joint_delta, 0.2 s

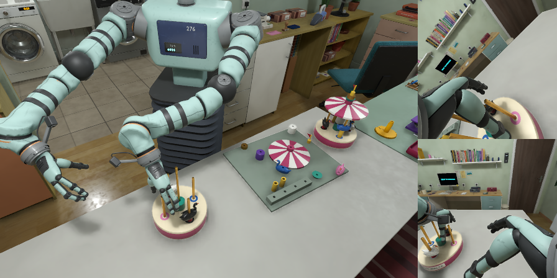R joints 74 24 -38 16 134 -83 0, 646 -122 200, -35 62 -70, 88 47 -2, 81, tips 13 -10 103, 18 89 104, 3 90 105. L joints 75 9 -63 46 65 -116 142, 615 77 128, 5 9 -99, -59 -80 -10, 81, tips 13 10 103, 20 -90 104, 5 -87 106. Torso joints 321. Base. Camera 1002 263 711, -75 -12 -65, -18 98 2

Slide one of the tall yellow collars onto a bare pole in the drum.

R500500500501500500500500t500500500i500500500m500500500 L501502502503502496501500t500495501i500505501m500505499 B500500500
